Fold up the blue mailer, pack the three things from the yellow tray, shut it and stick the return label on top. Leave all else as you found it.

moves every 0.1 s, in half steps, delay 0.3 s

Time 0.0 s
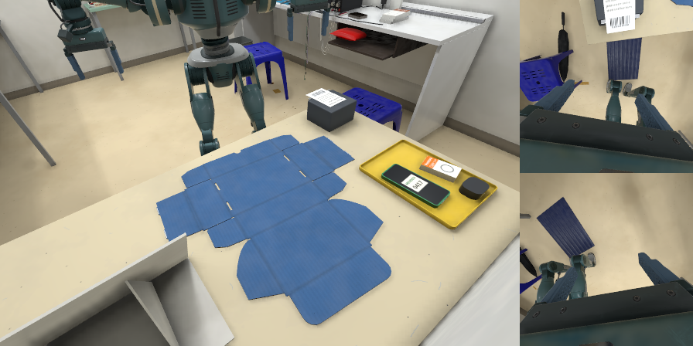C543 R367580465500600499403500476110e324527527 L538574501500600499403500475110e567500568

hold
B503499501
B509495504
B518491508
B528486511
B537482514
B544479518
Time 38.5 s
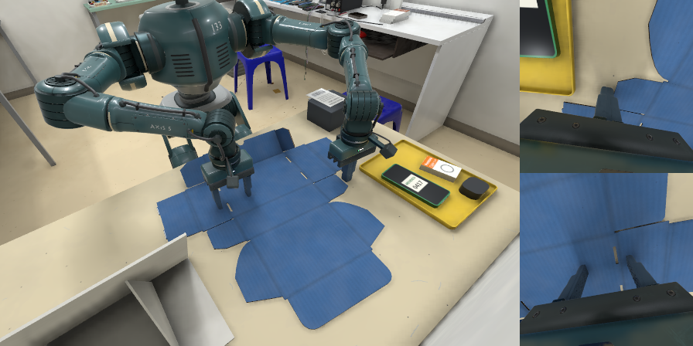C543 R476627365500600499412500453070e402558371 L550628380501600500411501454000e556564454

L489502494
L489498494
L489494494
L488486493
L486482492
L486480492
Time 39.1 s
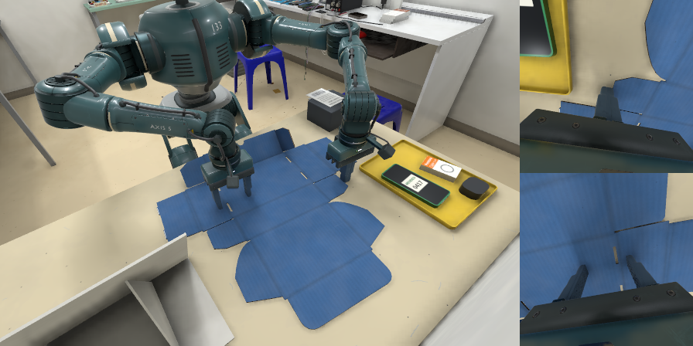C543 R476627365500600499412500453070e402558371 L549628379502600501411502454000e555564453

L484480491
L482480491
L486484492
L502502501
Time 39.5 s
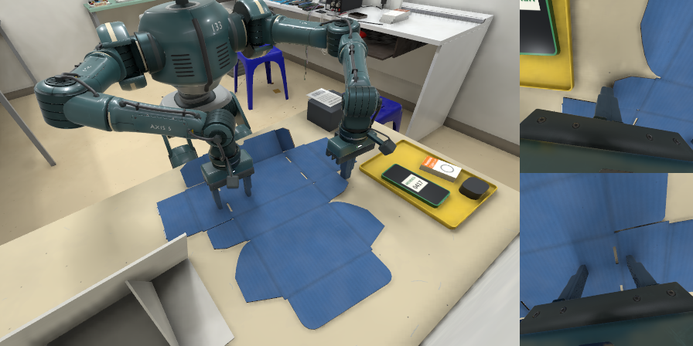C543 R476627365500600499412500453070e402558371 L549625379502600501411502454000e555562453

L516524509
L516538509
L506538501
L496524495
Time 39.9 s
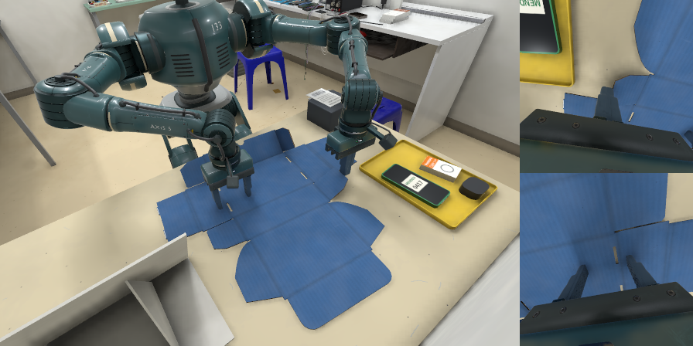C543 R476627365500600499412500453070e402558371 L548622379501600500411501454000e555561453

L487504491e495496493
L481472490e493480492
L475444484e490468493
L456440476
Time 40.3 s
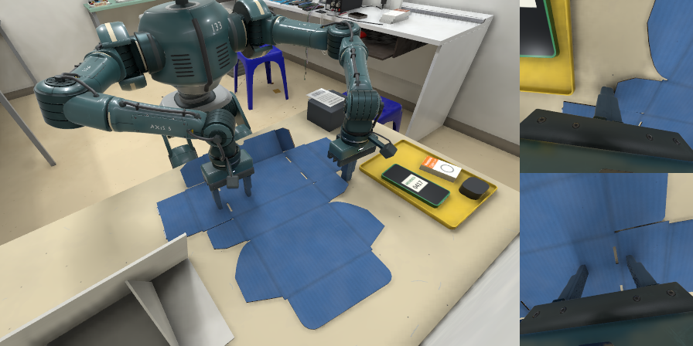C543 R476627365500600499412500453070e402558371 L550628380500600500411500455000e556564454

L442454469
L430474462
L424498459
L433514464
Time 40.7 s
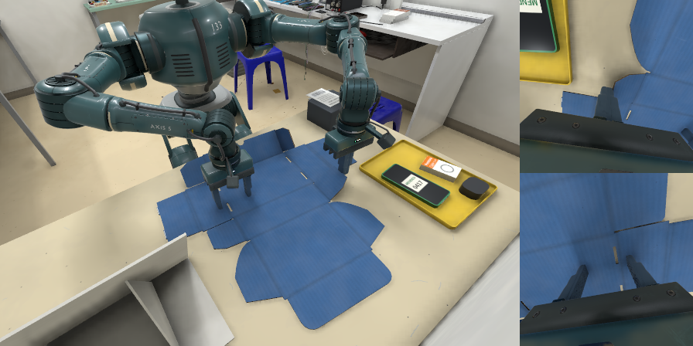C543 R476627365500600499412500453070e402558371 L545618378501600500411501454000e554559451

L440534468
L453554473e466522470
L466562479e473524479
L483540489
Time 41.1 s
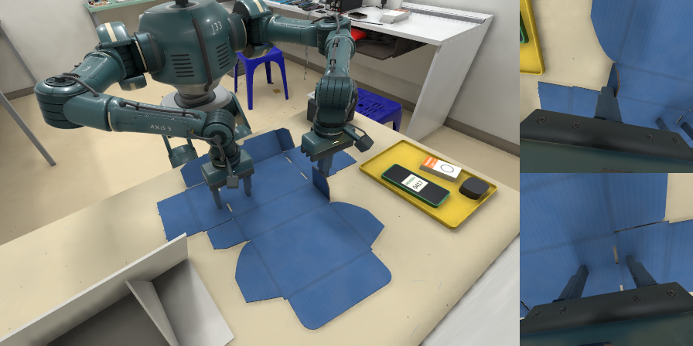C543 R476627365500600499412500453070e402558371 L530616370501600500411501455000e546558443

L492512498
L485480503
L470462509499500502540
L464466521500500500540
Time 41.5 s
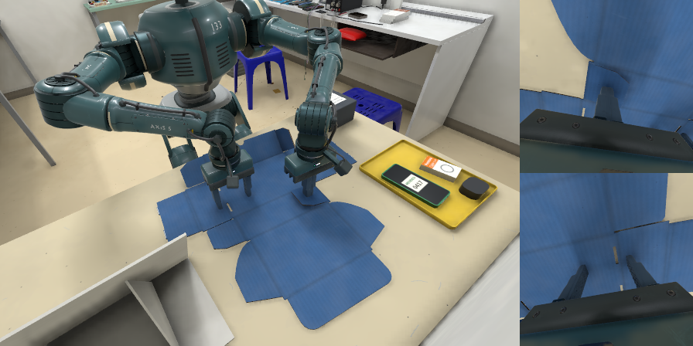C543 R476627365500600499412500453070e402557371 L522626366501600500411501455000e540563438

R498522504 L464482533500500500540
R500508500502502501500 L466492538500500500540
R498488499502504501460 L466498538502500501540
R483456514503504499460 L468510539502500501540e514494512
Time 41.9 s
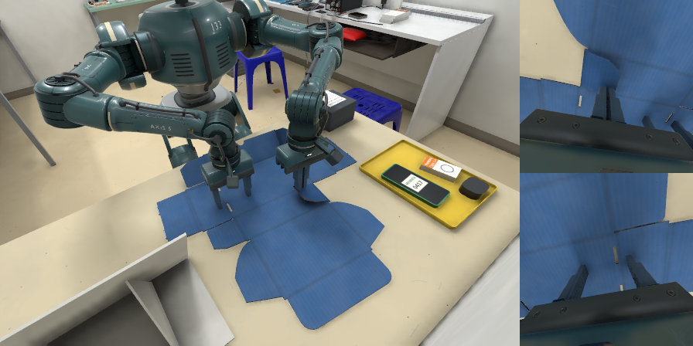C543 R476627365500600499412500453070e402557371 L517620369501600500411500454008e541560439

R464428533501502498460 L472522539502500501540e512496511
R451424544500500500460 L473530538500500500536e514510512
R446434546500500500460 L478536532e510514507
R438452553502500501460 L488534518
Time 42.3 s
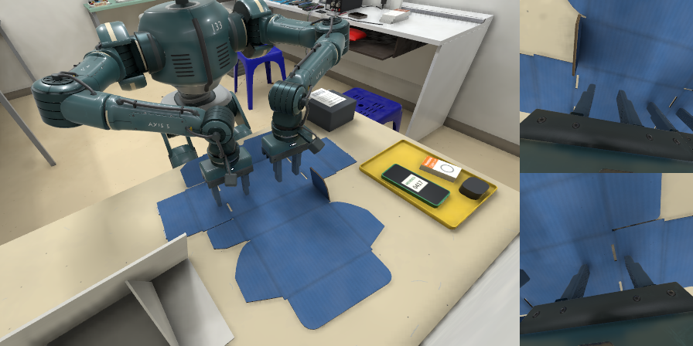C543 R474623366500600500411500454060e400555371 L510620377501600500411500454044e545558443

R427472560502500501467 L496528507
R423486563e430486512 L500524500
R424500561 L500524500
R432528554 L500526500
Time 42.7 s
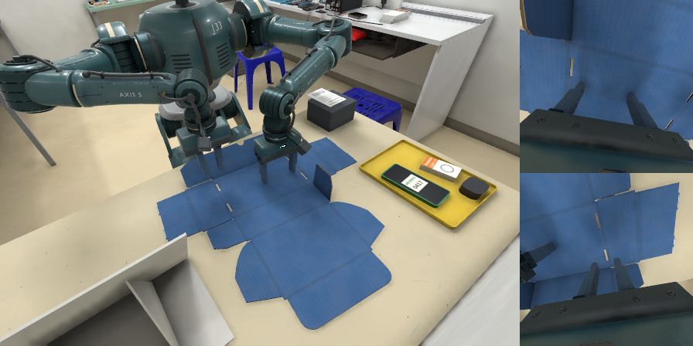C543 R462609376500600499411500454024e387548372 L505627384501600500411500454080e547560445

R445554543 L500528500502500501500
R469578524
R489588508
R500562496 L500528500
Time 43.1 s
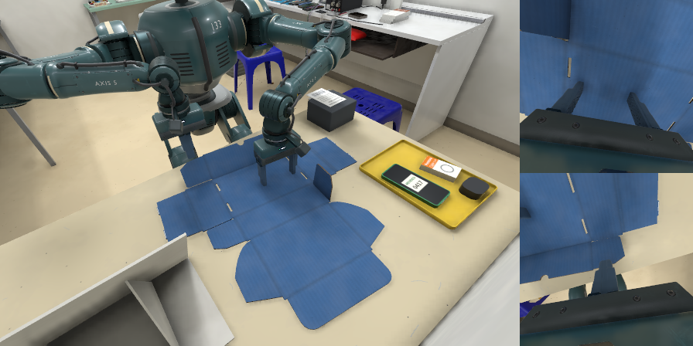C543 R446609389501600499411500454000e372547375 L505628384501600499411500454080e547561445

R501522498502500501500
hold
hold
hold
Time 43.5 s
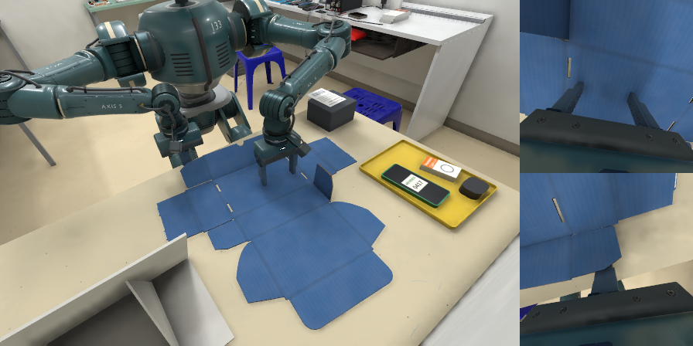C543 R442625393500600499411500455000e371555374 L505628384501600499411500454080e547561445

R502500496
R503500495
hold
hold
hold
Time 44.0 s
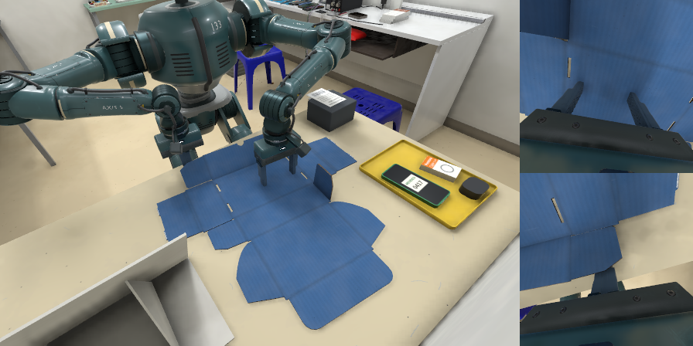C543 R442625393500600500411500455000e371555374 L505628384501600499411500454080e547561445

R513502471e505494498
R527500442500498500500e515492497
R537500431
R540504433
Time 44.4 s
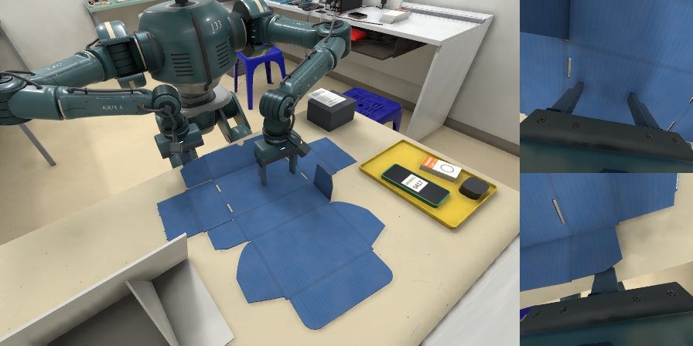C543 R443625392500600500411500454000e371555374 L505628384501600499411500454080e547561445

R547504437
R556502446
R564502469
R571504495
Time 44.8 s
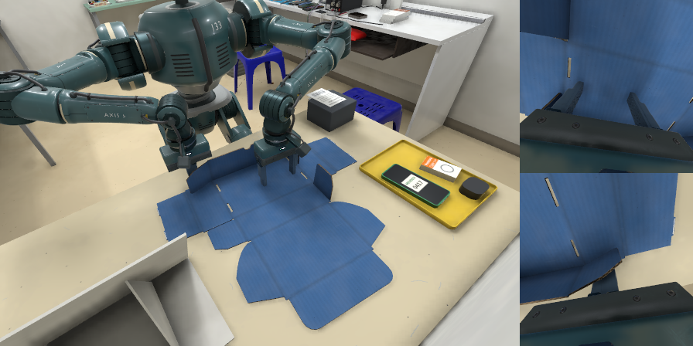C543 R450625378500600500411500454000e376555373 L505628384501600499411500454080e547561445

R566502522e565494497
R553502545e555492500
R531502560e536494501
R515502565e524496502
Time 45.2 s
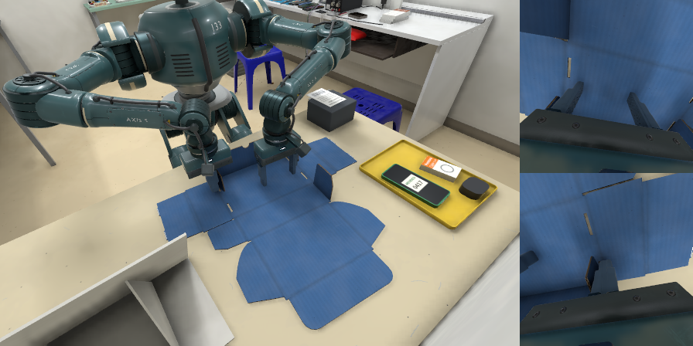C543 R465624374500600500411500454000e389556371 L505628384501600499411500454080e547561445

R505500541
R502498508
R505486457
R506474417
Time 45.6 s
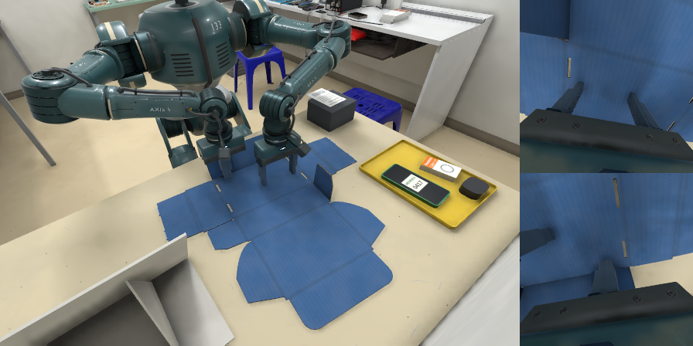C543 R471625386500600500411500454000e398554371 L505628384500600499411500454080e547561445

R491472402500500500500
R476478401
R473492399
R474506397e487504500
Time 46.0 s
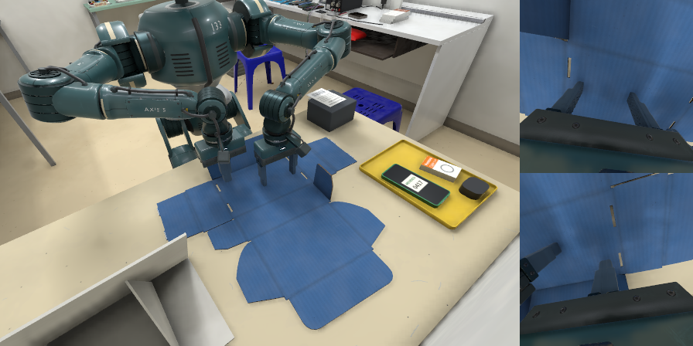C543 R471620376500600500411500454000e397554371 L505628384500600499411500454080e547561445

R478518397e498508499
R483522396e510514499
R485528397
R486528404497500501500
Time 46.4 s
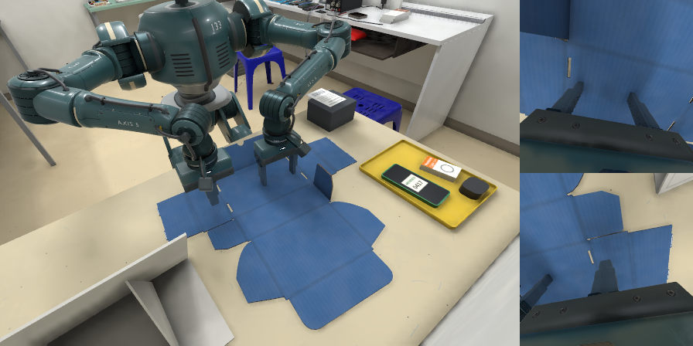C543 R465619354500600500411500454000e392554371 L505628384501600499411500454080e547561445

R491528441
R500526479
R502524496
R503524499
